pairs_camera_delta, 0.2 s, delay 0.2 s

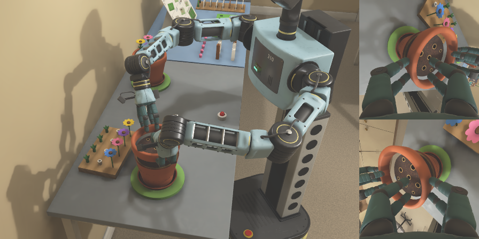R -104 25 1300, 18 97 13, -29 -8 95, 36, tips 18 -26 131, 19 26 131, -19 26 131, -19 -26 131. L -59 103 1199, -19 33 92, -28 -92 27, 36, tips 19 26 131, 19 -26 131, -19 -26 131, -19 26 131. Base. Camera 1038, 0 -78 -63

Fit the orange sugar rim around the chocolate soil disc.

R: position x=+1 y=+8 z=+6 rotation rx=-0.3 ry=+0.0 rz=-0.1 grip=-15 thumb thumb_x=+0 thumb_y=+1 thumb_z=+0 index index_x=+0 index_y=-6 index_z=-1 middle middle_x=+0 middle_y=-6 middle_z=-1 ring ring_x=+0 ring_y=+0 ring_z=+0 | L: position x=-1 y=+6 z=+10 rotation rx=+0.2 ry=-0.1 rz=+0.1 grip=-15 thumb thumb_x=+0 thumb_y=+0 thumb_z=+0 index index_x=+0 index_y=+4 index_z=-1 middle middle_x=+0 middle_y=+6 middle_z=-1 ring ring_x=+0 ring_y=+0 ring_z=+0 | base forward=+0 left=+0 turn_left=+0.0
